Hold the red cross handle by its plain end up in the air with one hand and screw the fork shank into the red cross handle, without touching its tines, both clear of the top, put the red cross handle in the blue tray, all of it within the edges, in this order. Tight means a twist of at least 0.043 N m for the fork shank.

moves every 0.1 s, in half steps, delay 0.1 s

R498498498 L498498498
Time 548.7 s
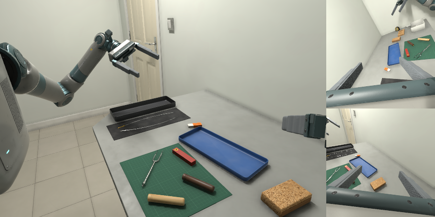C524 R563550329523545586596504472128e496583249 L478555481580535451440537429128e363588500

R498494498 L498494500
R498486498e502488502 L498486500e502486500
R498472500e502474502 L498472500e502472500
R498456500e502458502 L498456498e502458500
R496442500e504448502 L496442498e504448502
R498436498e506442503 L498436498e506442505
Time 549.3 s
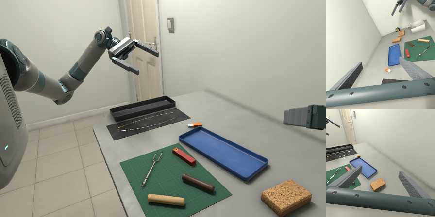C524 R563546329523545586596504472128e496579249 L478551481579535451440536429128e363584500

R498436498e506442503 L498436500e506442505
R498446498e502446502 L498446500e504446502
R498448500e500450502 L498448500e502450500
R498448500e500450502 L498448498e502450500
R498446500e502448502 L498446498e502448500
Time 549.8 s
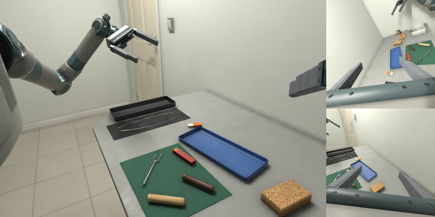C524 R563534329523545586596504472128e496567249 L478539481579536451440536429128e364572501

R498446498e502448502 L498446498e502448500
R498448498e500448502 L498446500e502448500
R498446498e502448502 L498446500e502448500
R496448498e500450502 L498448500e502450500
R496446498e502450502 L496448498e502450500
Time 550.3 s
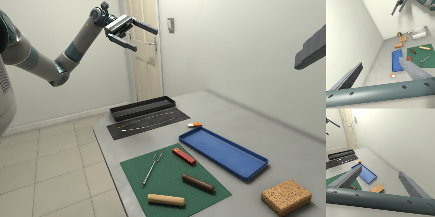C524 R563522329523545586596504472128e496556249 L478527481579536451440536429128e364561501

R498448500e502450502 L496448498e502450500
R498450500e502452502 L498450498e502452500
R498458500e498456502 L498458498e502456496
R498470498e496468502 L498470498e501466494
hold
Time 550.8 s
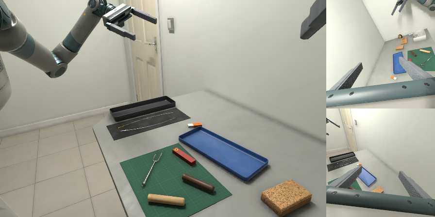C524 R563512329523545586596504472128e496545249 L478517481579536451440536429128e364550501

hold
hold
L498496500
L498496500
hold
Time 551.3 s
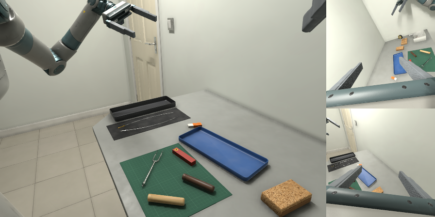C524 R563510329523545586596504472128e496543249 L478515481579536451440536429128e363548500

R496500500 L496500496
R491508507498498500500 L497508488500504500500
R484522518496492498460 L499520472500508502460
R472542535492486497460 L500540450499516506460
R462564550490480497460 L502560428501524508460
R451582565486476496460 L500580407501530512460
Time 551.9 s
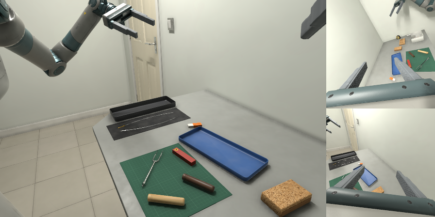C524 R561514332520546586597502476095e495545250 L478518477577536448436536431088e364550499

R443596576484472496460 L500592393501534512460
R439602580484468496483 L499598385500536514472
R439604582484468496500 L499598385500538514500
R439604580484468496500 L500598387500538514500
R439606580482468496500 L498598387500538514500e558542466
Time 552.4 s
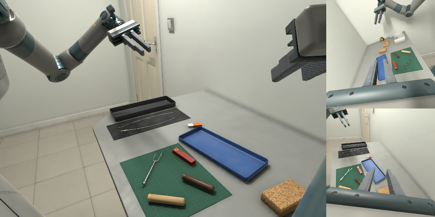C524 R550534348504555583600498496040e494552256 L479538455558543431419529450020e369556495

R439606580483468494500 L498600387500538514500
R439604580483468494500e499532562 L498598387500538514500
R439604580483468494500 L498598389500538514500
R439604578482468496500 L498596389502536514500
R441604578482468496500 L498596391502536514500
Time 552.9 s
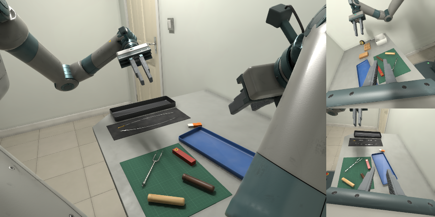C524 R537557366487566574598496521040e493559268 L479560431531547418405520475020e382566487

R441602576482470496500 L496596391503536512500
R441602578483470494500 L496598393501538512500
R441602574485470494500 L498598395501536512500
R446604568485470494500 L499598401501534512500
R453604561486474496500 L498598411503530512500e566528431
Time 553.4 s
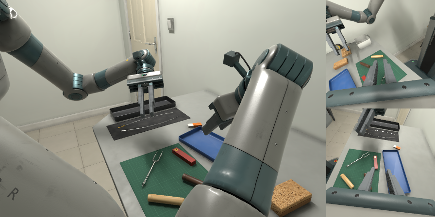C524 R525580383474575561590497543040e493564283 L479581408503549413401510503020e396573475

R460604550488478497500 L496598425503528510500
R468600539490482497500 L497596439501522508500
R475592527492486497500 L497590455501518506500
R482576520494490497500 L496578467502514504500
R488554515496492498500 L498556478502510502500
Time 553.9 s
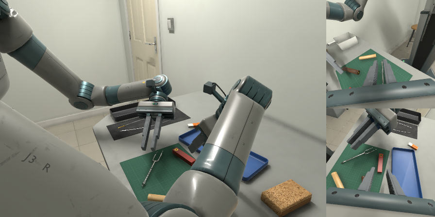C524 R517603394466580549581500558040e490567295 L479603392481549415403502523020e408579462

R493534507496496498500 L498536486
R496516504 L499516492502502500500
hold
hold
hold
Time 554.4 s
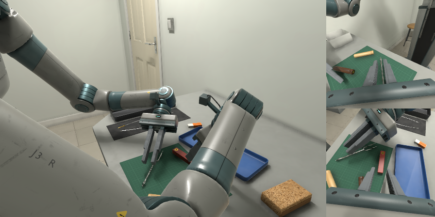C524 R515611396465582545579500561040e489569298 L478611389476549416404500527020e410580459

hold
hold
R498494498 L498496500
hold
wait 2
R496502502 L498502498
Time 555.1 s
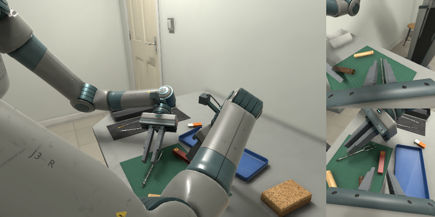C524 R515611396465582545579500561040e489569298 L478611389476549416404500527020e410579459

R496508504 L498508496
R491520509 L497518494
R488528515 L495526491
R486534519 L495532489
R484534516 L495532487
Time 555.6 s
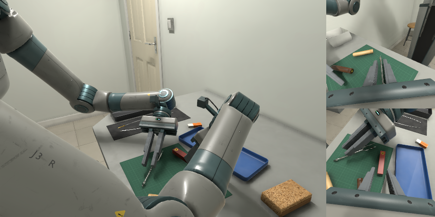C524 R514614398465582545579500561040e488570299 L478614388476549416404500527020e410580458

R487526513 L495526489
R489518509 L497516492
hold
L498502498
hold
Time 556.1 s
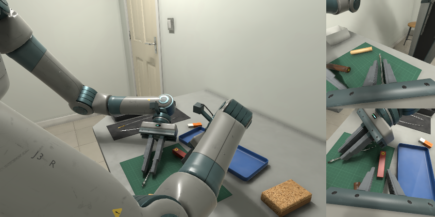C524 R512619401465582545579500561040e486572301 L478619386476549416404500527020e410581456

R498498500500500500460 L498500500500500502480
hold
hold
hold
hold
L498498498
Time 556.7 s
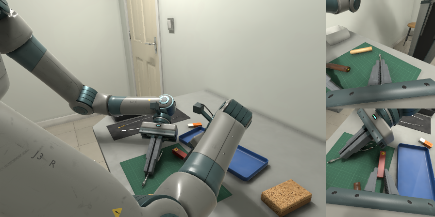C524 R512619401465582545579500561021e486572301 L478619386476549416404499527005e410581456

hold
hold
L498490498
L498478500
L500458500502498500500e504498504
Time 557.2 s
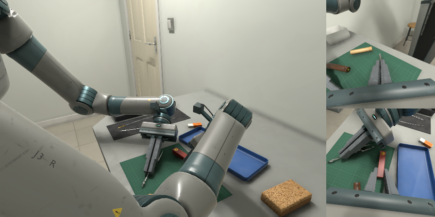C524 R512619401465582545579500561021e486572301 L478619386476549416404499527005e410581456

L500440502502496504500
L503430506503488512500
L507430513505480525500
L514442522508468539500
L519454528511460549500
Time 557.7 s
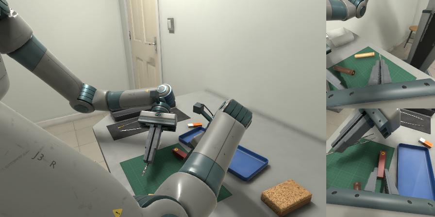C524 R512619401465582545579500561021e486572301 L478607387478549416403493521005e410580459

L523464533514454558500
L522470535515450562500
L522474535515448562500e498488520
L522474535515448562500
L522474535515448562500
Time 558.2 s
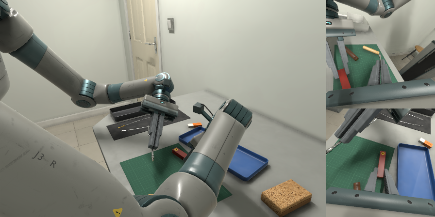C524 R512619401465582545579500561021e486572301 L483599394486550415413453486005e409577465

L522474537515448562500
L522476535515448562500
R500496498 L522474537515448562500
R500490498 L520474536515448564500
R500480498 L520474536515448564500
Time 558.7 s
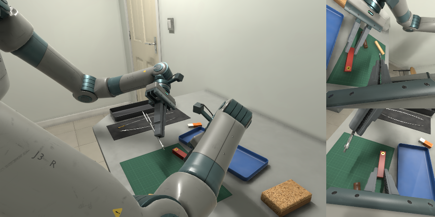C524 R512619401465582545579500561021e486572301 L488594402495556417455425452005e409573470

R498464500500502498500 L520476536515448562500e518476518
R498452500498506496500 L518476536515448562500
R502442504497516490500 L518476536515448562500
R503440506496526483500 L518474536515448562500
R507446511493540475500 L520476534509448561500
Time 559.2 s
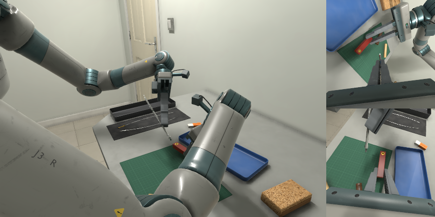C524 R513612401469583546581499558021e487571300 L493589411498563423515424437005e413567475

R507456513491552469500 L523476533502446559500
R511462513490560465500 L527478529490442553500
R511464513490564463500 L529478527481438546500
R511464511488564460500 L533480526473436541500e472520497
R511462511488566460500e445534574 L536480524470434537500e465526492
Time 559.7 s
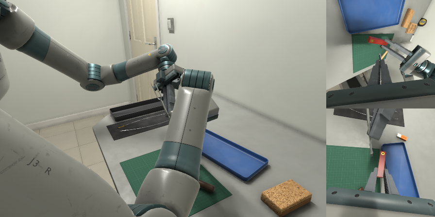C524 R515603404506589544595482525021e483574300 L499585418503562422568441456005e414563478

R511460509489566458500e416546601 L538482524468434537500
R508462505490564461500e392548619 L538482524468432537500
R506464503490558465500e395538615 L539482528468432537500
R504468500489550469500e406526602 L539482528468432537500
R502478498491538477500e429514579 L539484528468434537500
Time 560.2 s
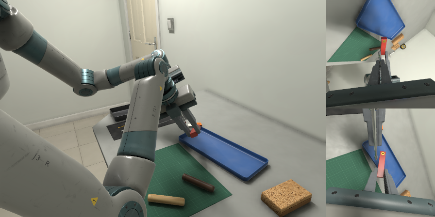C524 R517595406548584525588455483021e466583319 L507581424528547417592461509005e405569477

R502486496494526483500e452506553 L539486527468436537500
R500492496497514492500e475502527 L536492522472442531500
L533502514477452526500
L528512503484466516500
L523520494491480511500
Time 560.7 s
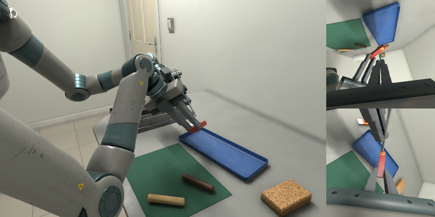C524 R518591406561579511577445469021e456585330 L515579430554540426583491555005e397573475

L515518492
L509514489
hold
L501502494500500500500
hold
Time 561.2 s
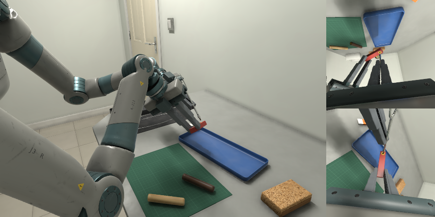C524 R518592406560579511578445469021e456585330 L519583429558540429578497562005e397576472

hold
hold
hold
R500500496 L498498496
hold
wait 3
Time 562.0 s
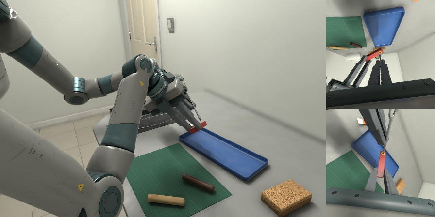C524 R518592406560579511578445469021e456585330 L519583428558540429578497562005e397576472

L498502498500498500500
L500504496
L503508494500498498500
L503506492
R498498498 L503506492
L501504494
